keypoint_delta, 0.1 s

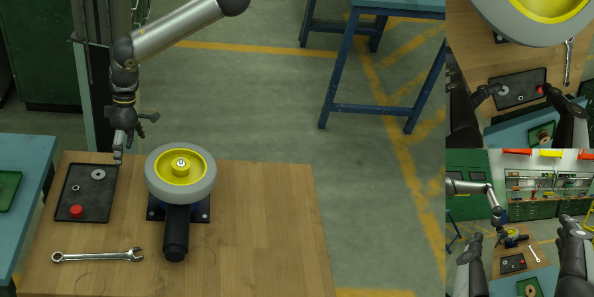R -613 556 952, 97 7 -22, -22 -8 -97, 126, tips 0 -75 145, 23 74 147, 0 74 147, -23 74 147. L -191 962 973, -1 96 -27, -17 -27 -95, 67, tips 0 49 145, 23 -99 132, 0 -36 138, -23 -103 129. Camera 1108, 6 69 72, 100 -9 0

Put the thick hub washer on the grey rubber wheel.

R500500500500499500500499500 L472523501479510529514496497t500491492i500497497m500503495r500500500
